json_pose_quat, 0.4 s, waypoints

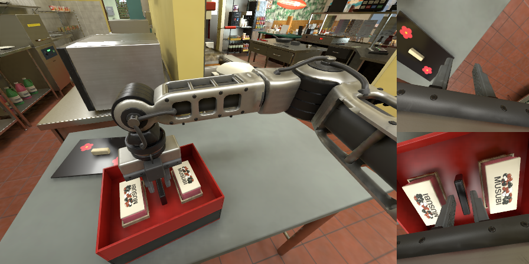R 339 65 106, 0 0 -100, 30 -95 0, 28. L 379 409 232, 0 0 -100, -53 85 0, 38. Base. Camera 126 -9 428, 78 -8 -62, -10 -99 0
{"right": {"position": [0.339, 0.065, 0.106], "rotation": [0.000, -0.988, -0.152, -0.001], "gripper": 0.028}, "left": {"position": [0.379, 0.409, 0.232], "rotation": [0.000, 0.276, -0.961, -0.001], "gripper": 0.038}, "base": [0.000, 0.000, 0.000]}

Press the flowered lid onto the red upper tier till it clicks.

{"right": {"position": [0.341, 0.031, 0.168], "rotation": [0.001, -0.989, -0.151, -0.001], "gripper": 0.000}, "left": {"position": [0.441, 0.376, 0.173], "rotation": [-0.001, 0.443, -0.896, 0.000]}}
